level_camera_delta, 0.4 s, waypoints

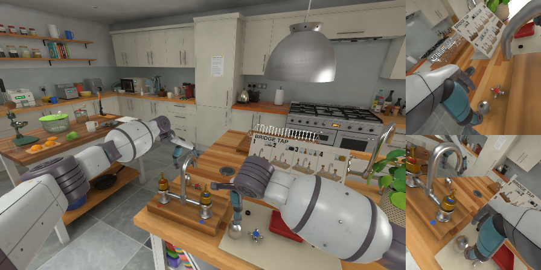R 119 489 495, 0 100 0, 11 0 99, 66, tips 21 15 153, 30 101 155, 6 101 155. L -90 499 818, 0 100 0, -93 0 -36, 65, tips 22 -15 153, 30 -101 155, 5 -101 155. Base. Head 23 22. Camera 618, 0 38 93, 100 0 0

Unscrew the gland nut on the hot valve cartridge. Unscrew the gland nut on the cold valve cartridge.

R455458525500516500487t500506500i500494500m500494500 L476443447500496500486t500493500i500507500m500506500 B500500500 E499500
